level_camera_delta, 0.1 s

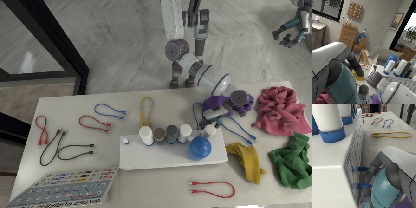R 253 935 268, -11 82 -57, -98 0 18, 0, tips 21 43 132, 27 70 136, 9 56 78. L 554 613 608, -78 56 -28, -21 18 96, 12, tips 24 -36 133, 26 -81 135, 9 -55 93. Base. Camera 970, -5 90 43, 100 5 0

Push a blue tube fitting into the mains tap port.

R495501490501504499500t506521489i505479486m500500500 L499501498500500500501t499500500i500500500m500500500 B500500500
